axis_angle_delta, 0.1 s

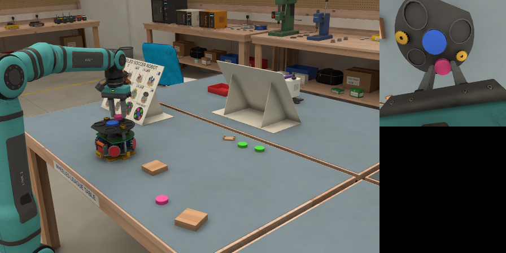R 551 307 150, 0 0 -100, -56 83 0, 38. Base. Camera -100 -1189 670, 52 78 -34, 82 -57 -4

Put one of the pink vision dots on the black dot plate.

position: 0.0 0.0 -0.7; rotation: 0.93 0.38 0.01 0.4; gripper: 2.9
base: 0.0 0.0 0.0
